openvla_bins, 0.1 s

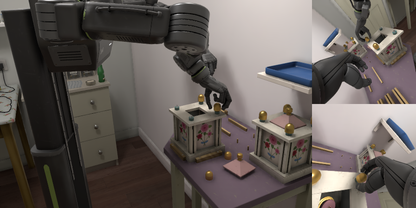R 212 7 948, 8 93 37, 98 0 -22, 31, tips 12 17 105, 20 62 105, 5 61 105, -8 34 53, -19 33 47. L 204 -114 1140, 6 93 37, -37 -33 87, 25, tips 12 -20 104, 20 -58 105, 5 -58 105, -8 -33 55, -18 -33 50. Base. Camera 555, -6 -93 -37

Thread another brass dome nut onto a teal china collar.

127 122 124 128 126 127 100 128 128 128 128 128 128 128 128 128 128 128 128 128 127 129 128 128 128 128 128 128 80 128 128 128 128 128 128 128 128 128 128 128 128 128 128 128 128 128 128
